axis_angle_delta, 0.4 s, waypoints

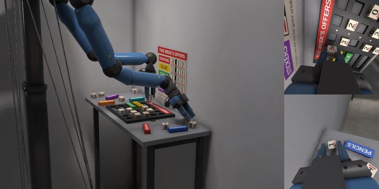R 599 -344 60, 32 -63 -71, -89 -45 0, 39. L 548 16 87, 0 0 -100, -100 -9 0, 29. Base. Camera -440 -1949 663, 42 87 -25, 90 -43 1

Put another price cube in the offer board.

right position: 0.0 0.0 0.0
left position: 0.4 -2.8 -3.6; rotation: -0.05 -0.01 -1.00 5.7; gripper: 2.4
